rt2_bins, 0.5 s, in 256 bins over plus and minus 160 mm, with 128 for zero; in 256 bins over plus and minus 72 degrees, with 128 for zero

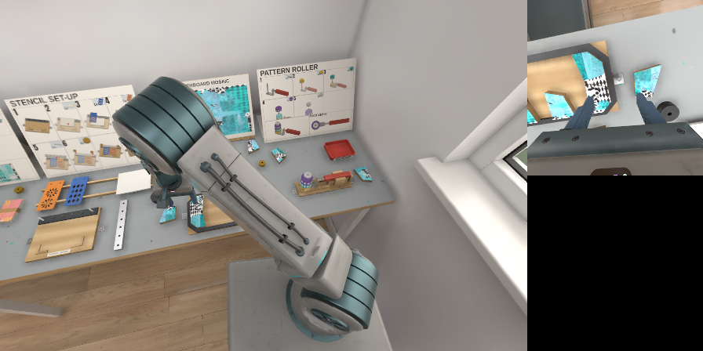R 406 378 867, 0 0 -100, -2 100 0, 70. Base. Camera -4 143 1564, 58 -6 -82, -10 -99 0

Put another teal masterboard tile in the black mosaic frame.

0 122 167 120 128 128 124 93 128 128 128
